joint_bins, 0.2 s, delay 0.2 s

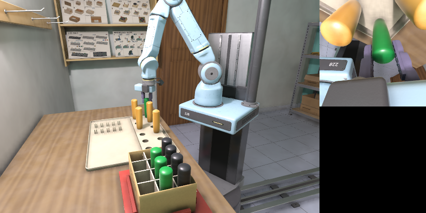R joints 51 25 20 140 -31 21 -28, 328 -184 108, 0 1 -100, 26 -97 -1, 30. Torso joints 515. Camera 996 536 427, -68 -66 -33, -69 72 -2

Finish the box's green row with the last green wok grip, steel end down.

131 125 132 128 130 132 125 86 128
